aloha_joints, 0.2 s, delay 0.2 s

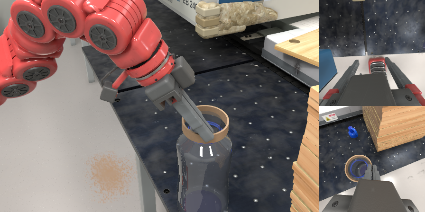R joints 46 14 -28 26 -46 -37 -20, 645 -443 1131, 50 -21 -84, -47 -88 -6, 3. L joints -20 37 7 1 -6 -38 4, 710 78 1223, 0 0 -100, 0 -100 0, 80. Torso joints 821. Camera 404 -837 1484, 32 77 -55, 91 -40 -4
[-0.350, 0.643, 0.128, 0.012, -0.098, -0.655, 0.073, 1.00, 0.806, 0.250, -0.492, 0.446, -0.803, -0.643, -0.353, 0.03, 0.821]

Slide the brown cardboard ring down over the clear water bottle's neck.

[-0.350, 0.643, 0.128, 0.012, -0.098, -0.654, 0.073, 1.00, 0.805, 0.230, -0.489, 0.445, -0.789, -0.623, -0.358, 0.00, 0.821]
